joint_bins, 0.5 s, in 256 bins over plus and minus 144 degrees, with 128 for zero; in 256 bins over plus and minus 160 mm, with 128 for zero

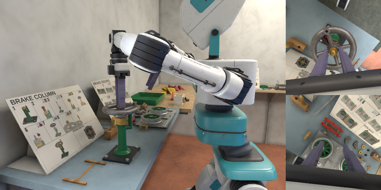R joints 127 68 -92 132 -81 96 44, 389 -271 1059, 42 -4 -91, 30 -94 18, 60. L joints 114 34 -90 95 -69 101 -87, 447 150 1040, 0 0 -100, -51 86 0, 33. Torso joints 303. Camera 226 901 1219, 17 -97 -18, -99 -17 -1

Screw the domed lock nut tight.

128 128 128 128 128 128 128 120 132 128 122 128 131 124 182 65 128
